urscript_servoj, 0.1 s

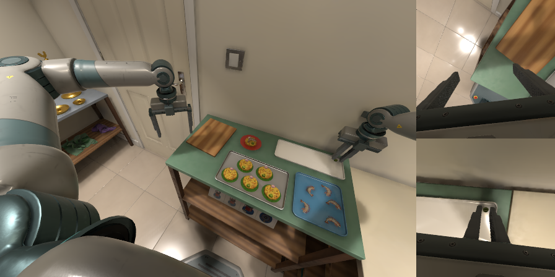R joints 93 39 -108 73 -88 69 -138, 752 -343 28, 13 -2 -99, -13 -99 0, 18. L joints 104 64 -105 117 94 -85 87, 517 367 122, 0 0 -100, 57 -82 0, 128. Torso joints 702. Base. Camera 130 34 579, 64 29 -71, 41 -91 0
servoj([1.6172, 0.6854, -1.8927, 1.2766, -1.5440, 1.1978, -2.4106]) # right
rq_move(219) # right
servoj([1.8101, 1.1213, -1.8309, 2.0433, 1.6440, -1.4822, 1.5172]) # left
rq_move(1) # left
set_torso([0.702])
set_base([0.000, 0.000, 0.0000])

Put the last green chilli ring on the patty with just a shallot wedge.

servoj([1.6010, 0.6876, -1.8940, 1.2789, -1.5560, 1.1753, -2.4053]) # right
rq_move(233) # right
set_base([0.000, 0.000, 0.0003])
